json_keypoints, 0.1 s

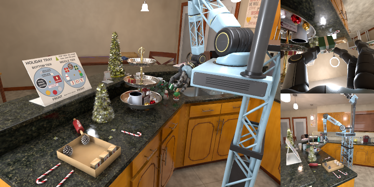R 437 -192 261, 37 69 -62, -83 54 11, 40, tips 0 -33 176, 30 95 177, 0 30 178, -30 95 177. Base. Camera -94 1044 681, 52 -78 -35, -83 -56 1
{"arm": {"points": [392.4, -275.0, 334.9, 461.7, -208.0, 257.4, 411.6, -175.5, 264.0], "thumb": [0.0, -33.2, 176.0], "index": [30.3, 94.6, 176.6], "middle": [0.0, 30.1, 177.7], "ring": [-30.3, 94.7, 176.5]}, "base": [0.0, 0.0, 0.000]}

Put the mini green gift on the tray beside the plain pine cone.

{"arm": {"points": [413.7, -348.4, 343.4, 473.4, -269.4, 271.9, 433.7, -248.6, 276.0], "thumb": [0.0, -24.9, 174.1], "index": [30.3, 94.4, 176.7], "middle": [0.0, 19.3, 175.2], "ring": [-30.3, 94.4, 176.6]}, "base": [-0.1, 0.0, 0.000]}
